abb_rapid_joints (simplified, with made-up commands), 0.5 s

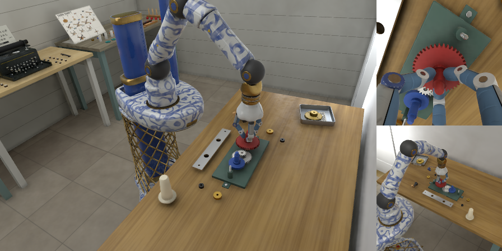R joints -6 31 3 99 -2 51 -12, 524 71 914, -2 0 -100, 93 37 -2, 13, tips 0 -14 145, 13 8 145, -12 7 145. Torso joints 516. Base. Camera 1027 -524 1504, -68 46 -57, 60 79 -8
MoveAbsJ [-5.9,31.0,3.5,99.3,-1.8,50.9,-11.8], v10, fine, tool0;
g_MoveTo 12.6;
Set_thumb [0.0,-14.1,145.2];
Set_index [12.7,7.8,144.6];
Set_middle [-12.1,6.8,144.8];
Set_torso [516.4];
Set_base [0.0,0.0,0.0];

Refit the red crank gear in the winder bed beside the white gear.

MoveAbsJ [-5.9,32.6,3.4,100.3,-1.9,48.2,-11.7], v40, fine, tool0;
g_MoveTo 14.3;
Set_thumb [0.0,-15.4,145.3];
Set_index [13.9,8.4,144.7];
Set_middle [-13.3,7.4,145.1];
Set_base [-0.1,0.1,0.0];
